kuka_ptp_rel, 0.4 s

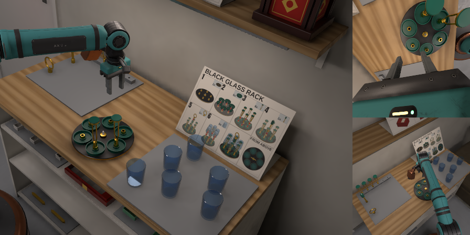R joints 41 7 84 0 89 -114, 563 -443 215, 0 0 -100, -95 30 0, 50. Base. Camera -449 -1083 1064, 73 27 -63, 43 -90 11

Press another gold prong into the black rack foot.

PTP_REL {A1 -7.54, A2 3.50, A3 -5.36, A4 0.35, A5 1.79, A6 7.13}
